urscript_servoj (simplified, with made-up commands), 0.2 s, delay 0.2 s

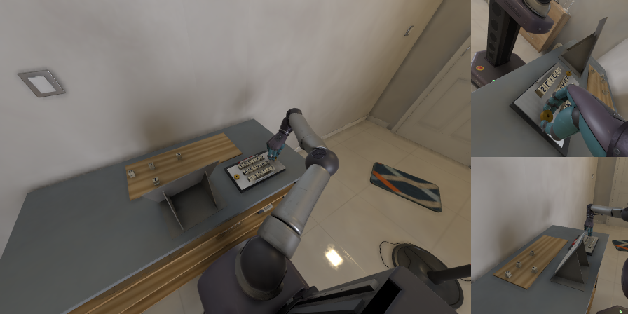R joints 71 75 66 43 -33 112 -128, 432 -392 801, -1 2 -100, -18 98 2, 19, tips 15 28 124, 23 62 125, 5 63 125, -10 43 56, -22 42 51. Torso joints 522. Base. Head -31 44. Camera 12 109 1411, 61 -36 -70, -51 -86 0
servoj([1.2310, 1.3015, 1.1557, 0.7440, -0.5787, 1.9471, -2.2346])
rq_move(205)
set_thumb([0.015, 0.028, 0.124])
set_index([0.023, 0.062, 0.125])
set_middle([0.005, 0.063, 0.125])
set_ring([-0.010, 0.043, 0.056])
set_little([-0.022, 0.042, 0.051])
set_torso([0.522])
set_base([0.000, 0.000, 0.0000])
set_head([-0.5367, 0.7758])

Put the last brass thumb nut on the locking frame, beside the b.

servoj([1.2302, 1.3088, 1.1512, 0.7457, -0.5818, 1.9389, -2.2378])
rq_move(245)
set_thumb([0.015, 0.044, 0.119])
set_index([0.022, 0.055, 0.124])
set_middle([0.005, 0.053, 0.121])
set_ring([-0.010, 0.042, 0.056])
set_little([-0.021, 0.041, 0.052])
